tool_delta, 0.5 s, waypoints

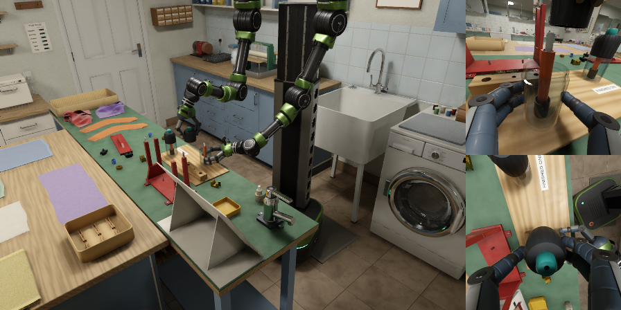R -240 682 1491, 3 100 2, 84 -3 55, 51, tips 0 -34 145, 12 35 147, -12 34 147. L -167 811 1483, -94 21 -27, -28 0 96, 52, tips 0 34 145, 12 -35 146, -12 -35 146. Camera 1722, -2 48 88, 100 4 0

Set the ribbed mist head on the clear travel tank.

R453554499499500473485t500517496i500484497m500485497 L500500500500500500485t500474492i500523494m500524494
